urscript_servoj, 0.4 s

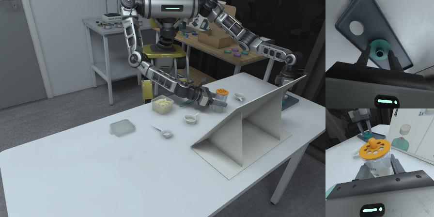R joints 38 -2 -51 52 -74 38 -87, 501 174 51, 18 95 -26, 98 -19 0, 54. L joints 42 43 -18 53 -136 93 49, 486 502 37, 0 0 -100, 89 -46 0, 49. Torso joints 395. Base. Camera 1346 -330 602, -81 20 -55, 21 98 4
servoj([0.6577, -0.0343, -0.8909, 0.9056, -1.2938, 0.6710, -1.5143]) # right
rq_move(129) # right
servoj([0.7245, 0.7563, -0.3125, 0.9239, -2.3717, 1.6256, 0.8503]) # left
rq_move(140) # left
set_torso([0.395])
set_base([0.000, 0.000, 0.0000])

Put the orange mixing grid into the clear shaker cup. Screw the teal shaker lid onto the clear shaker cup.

rq_move(144) # right
servoj([0.7265, 0.7608, -0.3120, 0.9337, -2.3689, 1.6358, 0.8541]) # left
rq_move(255) # left
